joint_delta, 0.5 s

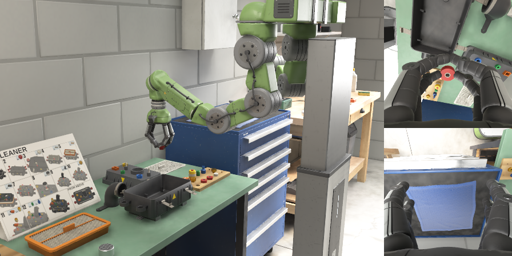R joints 47 17 83 17 109 160 -28, 422 -560 1157, 0 0 -100, 0 100 0, 126, tips 18 -74 147, 18 74 147, -18 74 147, -18 -74 147. L joints 2 -12 63 67 106 165 -61, 485 203 1016, 0 -1 -100, 96 26 -1, 0, tips 18 8 141, 18 -3 139, -18 -19 146, -18 18 145. Torso joints 811. Base. Camera -571 1535 1480, 55 -81 -23, -83 -56 1

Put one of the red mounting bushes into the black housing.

R500501499501500499501500 L694448653390528466336521t500511504i500485505m500503499r500498499 B500500500
